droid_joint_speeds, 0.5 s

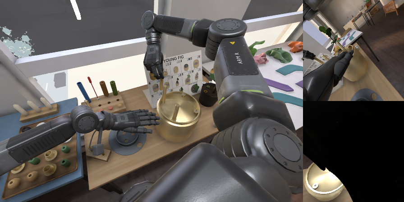R joints 104 50 -109 63 129 -115 -103, 416 -388 315, -25 -19 -95, -59 81 -1, 10, tips 14 33 124, 24 59 125, 7 58 125, -10 43 56, -22 41 51. L joints 75 13 -94 101 96 -39 -30, 295 -161 195, -7 -23 -97, 29 93 -24, 29, tips 56 -104 74, 27 -143 97, 4 -153 102, -18 -145 97, -40 -123 85. Torso joints 318. Base. Head -38 48. Camera 66 -51 686, 51 -41 -76, -62 -79 1

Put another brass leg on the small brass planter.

[0.75, 0.21, -0.92, 0.83, -0.60, 0.00, -1.46, 1.00, 0.000, 0.000, 0.000, 0.000, 0.000, 0.000, 0.000, 0.000, 0.000, 0.000, 0.000, 0.000, 0.000, 0.000, 0.000, -0.13, -0.64, 0.07, -0.89, 0.17, -0.09, -0.36, 0.69, 0.000, 0.000, 0.000, 0.000, 0.000, 0.000, 0.000, 0.000, 0.000, 0.000, 0.000, 0.000, 0.000, 0.000, 0.000, 0.001, 0.000, 0.000, 0.000, 0.00, 0.00]
